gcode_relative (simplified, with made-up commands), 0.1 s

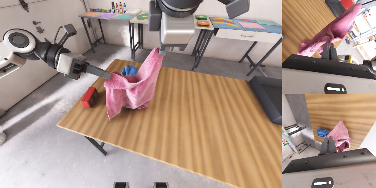R 400 -60 387, 50 -1 -86, -86 1 -50, 4. L 403 114 297, 4 -87 -49, -88 -27 40, 3. Base. Head 0 48. Camera 119 0 518, 67 0 -74, 0 -100 0

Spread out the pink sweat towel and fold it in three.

T1 G91 G1 X1.8 Y-1.2 Z10.9 A-0.1 B-1.3 C0.0 S0.9
T2 G91 G1 X3.3 Y-6.8 Z0.9 A-1.1 B-1.7 C-0.6 S1.2
